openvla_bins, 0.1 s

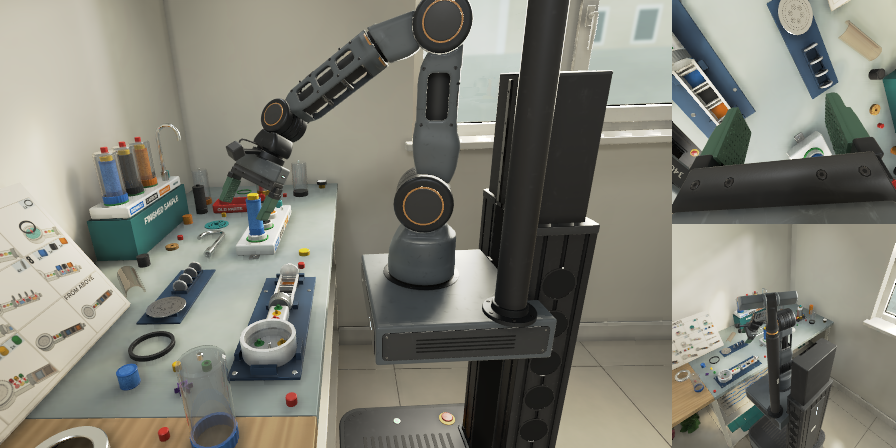R -185 -38 827, -43 90 7, -88 -44 20, 79. Base. Camera 427, -4 -94 -35

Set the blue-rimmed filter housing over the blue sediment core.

130 133 117 136 106 121 214 128 128 128
